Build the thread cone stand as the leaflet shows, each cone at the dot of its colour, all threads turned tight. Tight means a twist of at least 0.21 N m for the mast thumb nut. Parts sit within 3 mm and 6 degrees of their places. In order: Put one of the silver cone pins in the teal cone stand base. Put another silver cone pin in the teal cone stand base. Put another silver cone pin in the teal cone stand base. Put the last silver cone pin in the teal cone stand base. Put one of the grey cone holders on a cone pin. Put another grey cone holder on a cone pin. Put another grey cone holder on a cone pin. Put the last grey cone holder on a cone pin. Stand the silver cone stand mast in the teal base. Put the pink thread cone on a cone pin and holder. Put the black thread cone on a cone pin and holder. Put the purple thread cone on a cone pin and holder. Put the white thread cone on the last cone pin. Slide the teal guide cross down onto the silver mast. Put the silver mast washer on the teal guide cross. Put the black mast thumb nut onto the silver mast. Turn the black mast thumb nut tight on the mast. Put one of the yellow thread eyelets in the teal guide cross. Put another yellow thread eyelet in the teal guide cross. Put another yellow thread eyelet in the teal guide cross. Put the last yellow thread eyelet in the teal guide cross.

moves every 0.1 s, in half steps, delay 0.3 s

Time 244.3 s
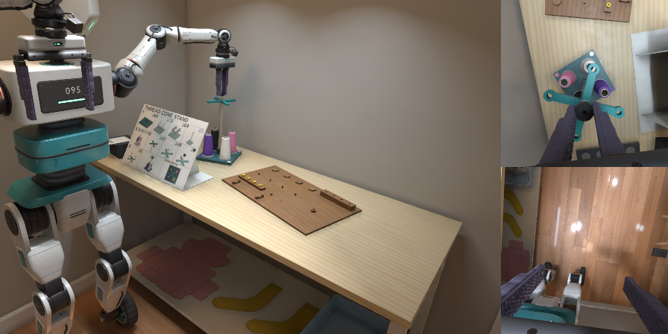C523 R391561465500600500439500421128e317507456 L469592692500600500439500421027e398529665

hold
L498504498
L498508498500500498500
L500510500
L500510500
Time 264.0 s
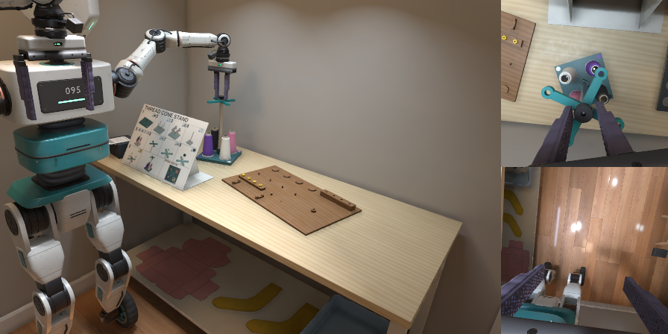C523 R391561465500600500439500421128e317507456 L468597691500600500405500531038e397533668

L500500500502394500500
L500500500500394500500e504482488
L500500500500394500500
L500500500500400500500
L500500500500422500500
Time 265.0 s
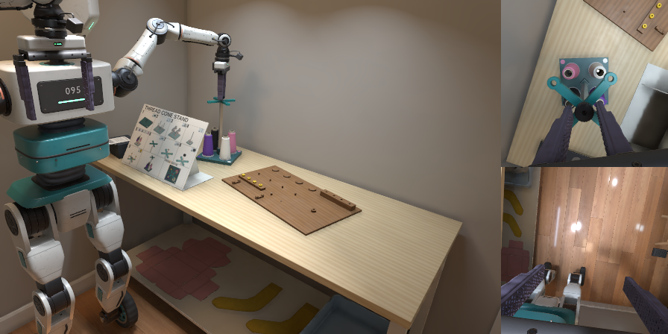C523 R391561465500600500439500421128e317507456 L468597691500600500485500401038e400523660

L500500500500604500500
L500500500500606500500
L500500500500606500500
L500500500500606500500
L500500500500606500500
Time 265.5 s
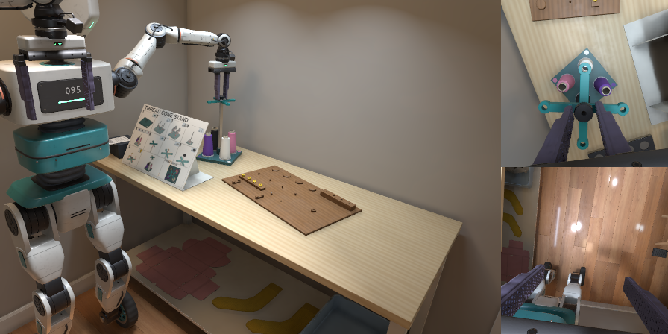C523 R391561465500600500439500421128e317507456 L468597691500600500419500441028e398528664

L500500500500606500493
L500500500500606500504e496524512
L498502500500606500500
L498502500500606500500
L500502500500606500500
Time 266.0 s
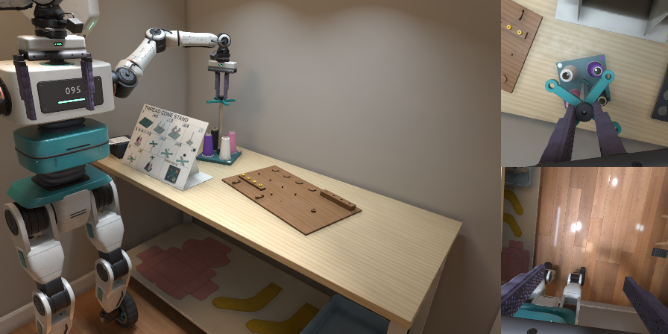C523 R391561465500600500439500421128e317507456 L469597691500600500408500538028e397533667

L500502500500606502500
L500502500500606502500
L500502500500606500500e502520508
L500502500498606500500
L500502500498606500500
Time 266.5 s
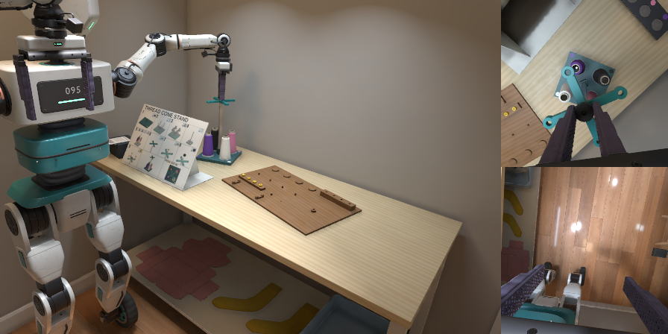C523 R391561465500600500439500421128e317507456 L468597691500600500485500599028e397538670

L500502498500606500500
L500502498500606500500
L500502500498606502500
L500502500498606502500e506516504
L500502500500606500500
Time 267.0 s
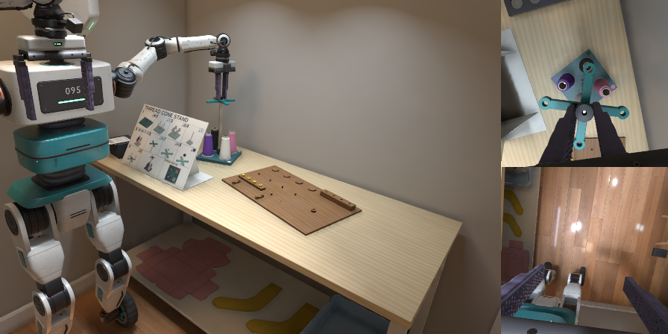C523 R391561465500600500439500421128e317507456 L468597691501600501577499564028e397542671

L500502500500606500500
L500502500500606500500
L500502500500606500500
L500502500500602500500e504516504
L500502500500580500500
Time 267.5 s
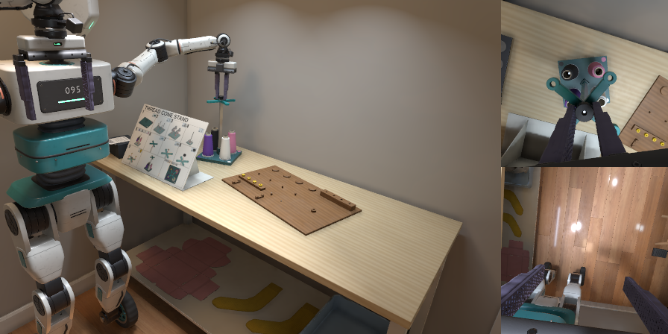C523 R391561465500600500439500421128e317506456 L468597691500600500595500468028e397545672

L500502500500554500500
L500502500500528500500
hold
hold
L500502500500480502510
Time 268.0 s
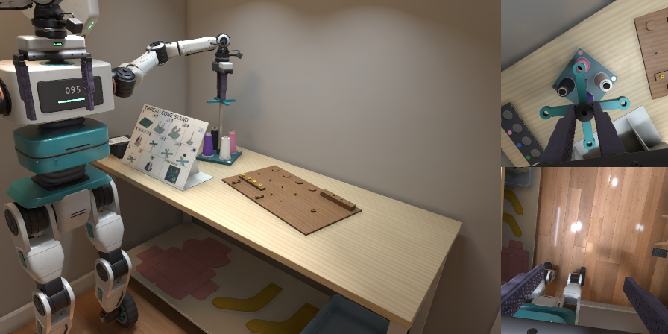C523 R391561465500600500439500421128e317506455 L468597691500600500548500412028e398547673

L500502500500456502509
L500502502500428500500
L500500502500406500500
L500498500500396500500
L500498500500394500500e498496498
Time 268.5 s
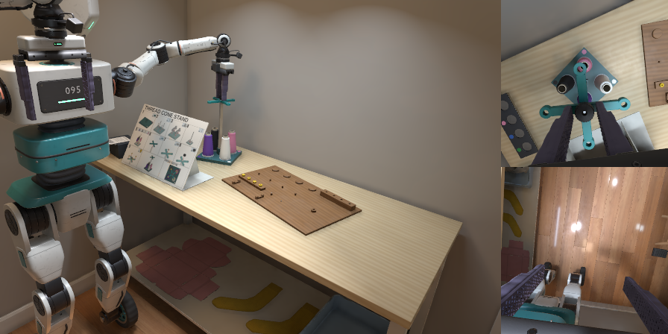C523 R391561465500600500439500421128e317506455 L468597691500600500566500425038e398547672

L500500500500394500500
L500500500500394500500
L500500500500394500500
L500500500500394500500
L500500500500394500500e496492498
